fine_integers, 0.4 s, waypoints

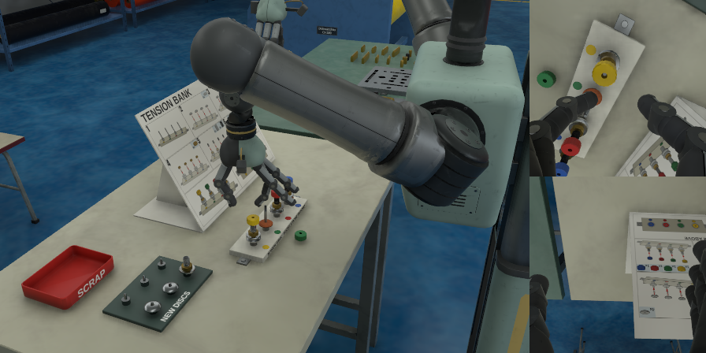R 528 -400 304, 0 0 -100, 0 100 0, 126, tips 0 -75 145, 23 74 147, 0 74 147, -23 74 147. L 445 68 118, -3 0 -100, 97 25 -3, 36, tips 0 28 145, 23 -98 133, 0 -26 147, -23 -103 129. Base. Camera 89 1028 701, 27 -84 -46, -95 -30 -1
52805,-39960,30401,2,-31388,-20,12610,0,-7530,14509,2303,7363,14674,0,7363,14674,-2303,7363,14674,44485,6838,11828,-19100,-24617,242,3649,0,2793,14533,2303,-9776,13339,0,-2626,14669,-2303,-10313,12874,0,0,0

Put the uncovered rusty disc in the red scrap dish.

52801,-40018,30387,4,-31404,-11,12610,0,-7528,14510,2303,7360,14675,0,7360,14675,-2303,7361,14675,41641,1660,9350,-18809,-24904,400,3674,0,2769,14534,2303,-10280,12859,0,-2576,14660,-2303,-10309,12952,5,-3,-1
